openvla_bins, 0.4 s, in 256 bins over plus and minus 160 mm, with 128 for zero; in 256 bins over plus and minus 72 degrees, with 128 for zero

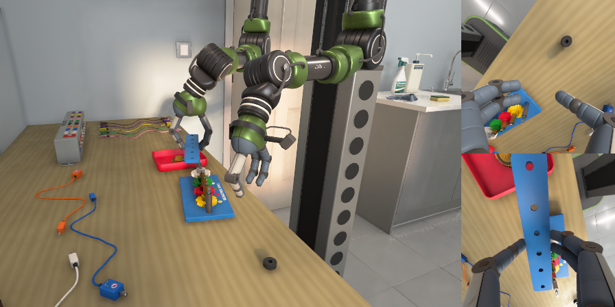R -110 -26 832, 0 93 36, 99 -4 11, 33, tips 0 -26 145, 12 25 146, -12 25 146. L 34 74 584, -2 94 34, -49 28 -82, 48, tips 0 33 130, 12 -32 131, -12 -32 131. Base. Camera 374, 2 -94 -33

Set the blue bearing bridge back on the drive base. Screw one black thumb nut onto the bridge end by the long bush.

150 155 82 128 121 126 37 128 128 128 128 128 128 128 128 128 128 128 128 128 128 128 98 128 128 128 128 128 128 128 128 128 128 128 128
